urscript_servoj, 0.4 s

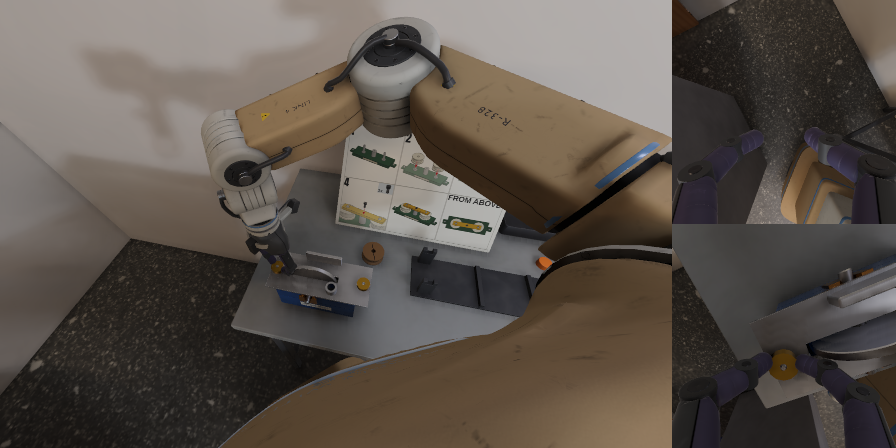R joints 95 -4 -111 80 -70 8 -30, 380 -55 935, 0 0 -100, -91 -41 0, 19, tips 0 -18 144, 0 17 145. L joints 119 71 -119 131 -80 -15 -98, 350 432 1021, 32 14 -94, 41 -91 0, 36, tips 0 27 146, 0 -26 146. Torso joints 578. Base. Head -29 53. Camera 83 -34 1439, 53 -29 -80, -48 -88 0
servoj([1.6618, -0.0620, -1.9326, 1.4043, -1.2229, 0.1354, -0.5220]) # right
rq_move(217) # right
set_thumb([0.000, -0.018, 0.144]) # right
set_index([0.000, 0.017, 0.145]) # right
servoj([2.0793, 1.2363, -2.0817, 2.2834, -1.3899, -0.2565, -1.7068]) # left
rq_move(181) # left
set_thumb([0.000, 0.027, 0.146]) # left
set_index([0.000, -0.026, 0.146]) # left
set_torso([0.578])
set_base([0.000, 0.000, 0.0000])
set_head([-0.4991, 0.9202])

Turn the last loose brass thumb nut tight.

servoj([1.6564, -0.0730, -1.9261, 1.3884, -1.2264, 0.1339, 0.3999]) # right
rq_move(247) # right
set_thumb([0.000, 0.007, 0.131]) # right
set_index([0.000, -0.022, 0.121]) # right
servoj([2.0749, 1.2337, -2.0831, 2.2758, -1.3850, -0.2580, -1.7124]) # left
set_base([0.000, 0.000, 0.0004])
